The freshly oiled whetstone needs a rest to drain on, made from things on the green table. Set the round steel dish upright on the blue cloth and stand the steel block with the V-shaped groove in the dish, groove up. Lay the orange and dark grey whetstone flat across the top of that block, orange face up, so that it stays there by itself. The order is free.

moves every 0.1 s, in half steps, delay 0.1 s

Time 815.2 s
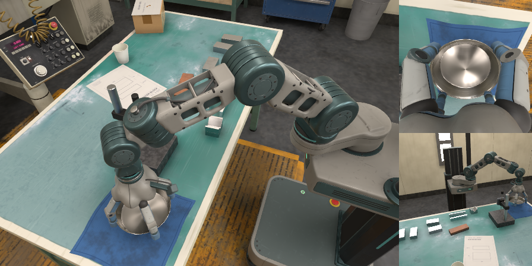C548 R457669339500600500412500453142t500420659i582500659m500581659r417500659e516581362

R495524498
R495534498
R493536499
R495532498
R495526498
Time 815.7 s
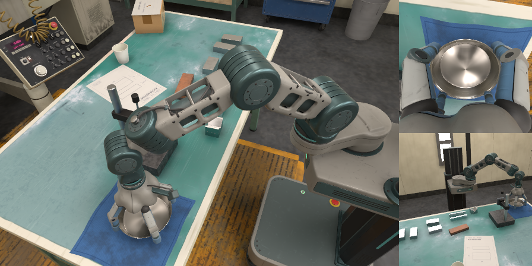C548 R457676339500600500412500453142t500420659i582500659m500581659r417500659e515584362

R495518498
R495516498
hold
R495504498
hold
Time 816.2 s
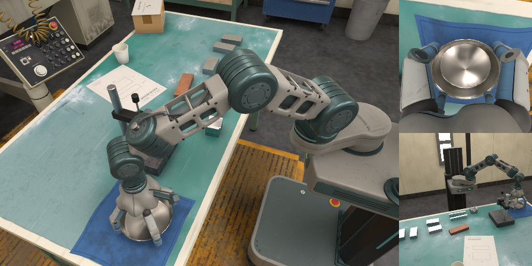C548 R457680339500600500412500453142t500420659i582500659m500581659r417500659e514585361

hold
Rt500506501i488500502m500489502r512500502
Rt500499500i501500500m500499500r501500500
Rt500498500i502500500m500502500r498500500
R495502498t500496500i504500500m500504500r496500500
R495492498t500491500i507500500m500508500r493500500
R493480499t500489500i508500500m500510500r492500500
R493462499t500492499m500507499r495500499
R495452498t500497499i503500499
R495456498m500501499
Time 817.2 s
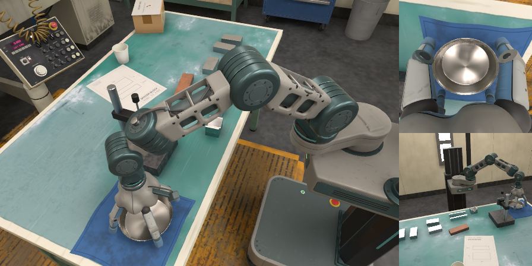C548 R457675339500600500412500453160t500407658i593500658m500592658r407500658e515583362

R495470498
R493486499
hold
hold
hold
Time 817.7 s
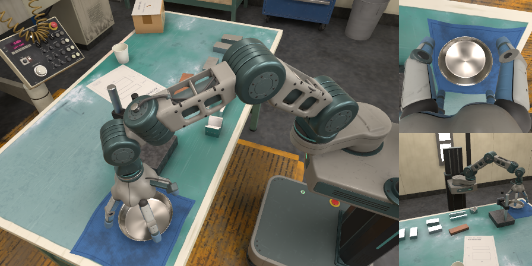C548 R457667339500600500412500453160t500407658i593500657m500593658r407500657e516581363

hold
hold
R495502496
hold
R494502497
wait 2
R504500512t500506500i494500500m500494500r506500500
R517496527t500512500i488500500m500488500r513500500
